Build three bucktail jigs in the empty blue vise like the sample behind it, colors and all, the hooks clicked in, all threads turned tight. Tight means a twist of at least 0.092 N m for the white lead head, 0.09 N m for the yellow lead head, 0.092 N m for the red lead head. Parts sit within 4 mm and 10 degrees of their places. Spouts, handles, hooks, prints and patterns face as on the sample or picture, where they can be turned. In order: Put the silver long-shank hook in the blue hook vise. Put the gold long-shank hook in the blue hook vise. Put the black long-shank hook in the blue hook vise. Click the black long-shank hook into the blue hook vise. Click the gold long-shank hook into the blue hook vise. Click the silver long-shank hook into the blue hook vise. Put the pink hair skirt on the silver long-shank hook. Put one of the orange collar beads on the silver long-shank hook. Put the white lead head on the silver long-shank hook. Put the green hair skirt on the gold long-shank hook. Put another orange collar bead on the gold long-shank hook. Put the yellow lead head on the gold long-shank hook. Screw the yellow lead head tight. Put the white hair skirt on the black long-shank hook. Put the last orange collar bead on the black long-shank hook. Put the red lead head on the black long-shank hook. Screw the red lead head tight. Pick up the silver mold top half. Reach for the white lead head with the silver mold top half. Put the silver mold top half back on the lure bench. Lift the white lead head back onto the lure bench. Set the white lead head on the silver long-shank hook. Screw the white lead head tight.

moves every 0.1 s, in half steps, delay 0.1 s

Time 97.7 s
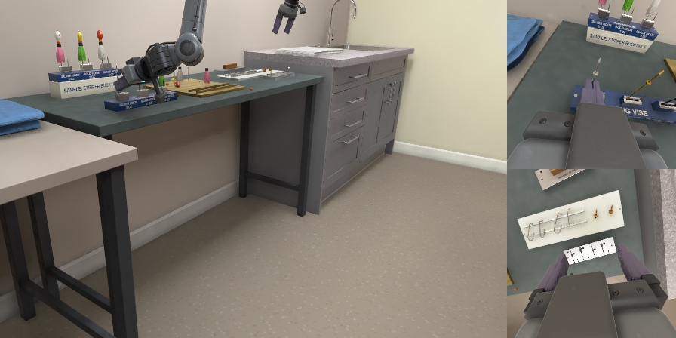C521 R535515776473594521561500579094e599387770 L398551560425543551556501583001e465455560

hold
hold
hold
hold
L510494494
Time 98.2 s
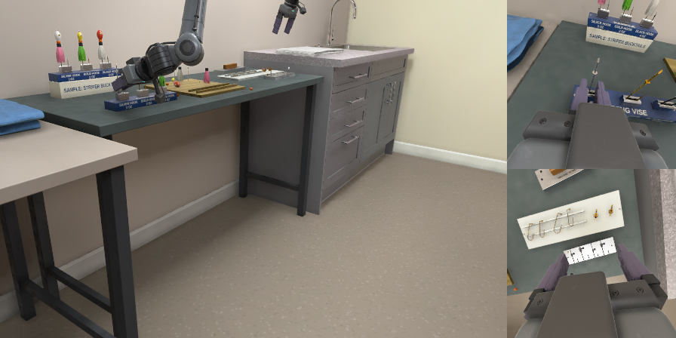C521 R535515776473594521561500579094e599387770 L398551560425543551557501582018e465455560

L520488486500500500516
L540476476496504499500
L559466476490506498500
L567464492487508495500
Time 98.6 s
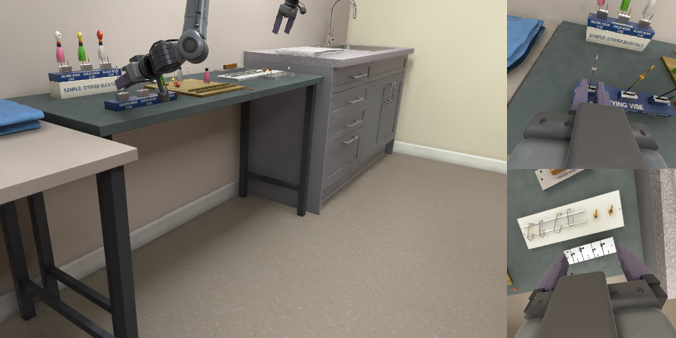C521 R535515776473594521561500579094e599387770 L403549558426543551558502582018e466451554

L565468519483508494500
L560470542483510494500
L559474564481514492500e439436470
L555476584480516489500
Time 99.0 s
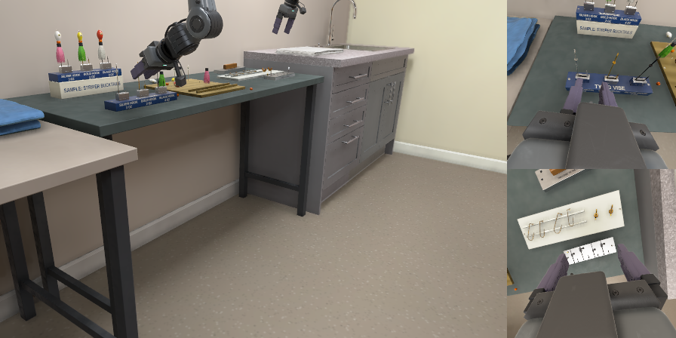C521 R535515776473594521561500579094e599387770 L417541560431553549562509578034e457432537

L548480595479516491500
L544484598479516491500
L541488601480518489500
L533488602482518490500
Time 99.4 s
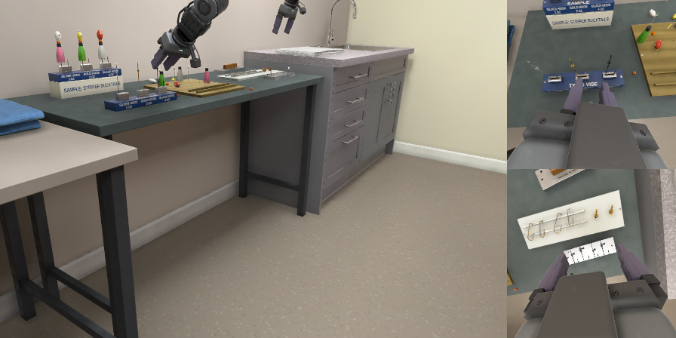C521 R535515776473594521561500579094e599387770 L428537579441566546572517568034e445423534

L533490600482518490500
L533492602482520490500
L528494603482520490500
L526494602482520490500e483524523
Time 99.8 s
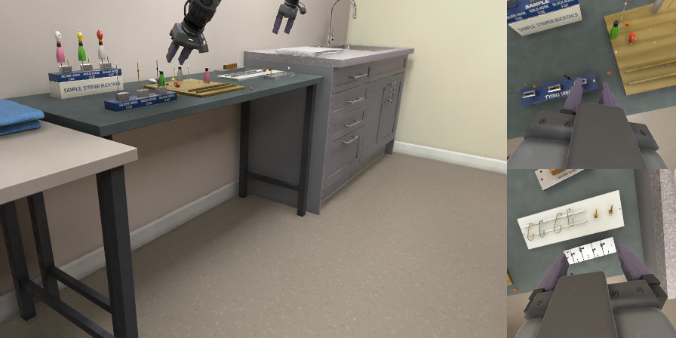C521 R535515776473594521561500579094e599387770 L436535601452576543582520554034e441422536

L527496600482520490500
L525498600484520488500
L526498602484520488500
L522498601484520488500
